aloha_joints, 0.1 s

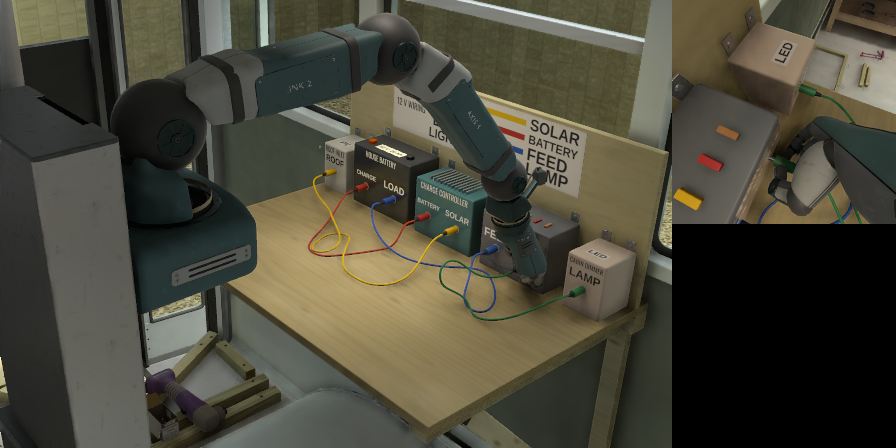R joints 7 75 65 22 101, 742 -55 41, 42 54 -73, -5 -78 -62, 2, tips 18 34 106, 18 58 108, 7 45 62. Torso joints 834. Base. Camera -416 -890 806, 58 68 -44, 76 -65 1
[0.125, 1.314, 1.138, 0.377, 1.757, 0.02, 0.018, 0.034, 0.106, 0.018, 0.058, 0.108, 0.007, 0.045, 0.062, 0.834, 0.000, 0.000, 0.000]

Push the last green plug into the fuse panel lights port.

[0.125, 1.326, 1.120, 0.383, 1.757, 0.00, 0.019, 0.042, 0.103, 0.020, 0.051, 0.104, 0.007, 0.045, 0.062, 0.834, 0.000, 0.000, 0.000]
